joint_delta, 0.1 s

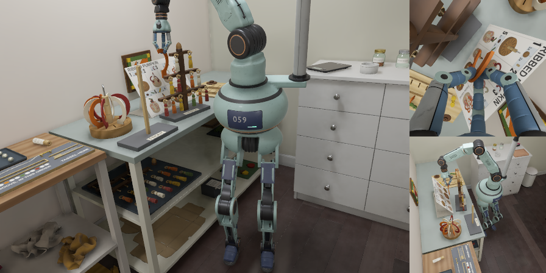R joints 120 30 91 16 67 -22, -228 -466 1080, 16 -2 -99, -26 -97 -2, 1, tips 0 -11 146, 6 5 145, -5 5 145. Torso joints 288. Base. Camera 1241 202 1283, -87 -28 -40, -28 96 -7

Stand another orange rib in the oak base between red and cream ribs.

R447501473508517555505t500516491i484489488m519488486
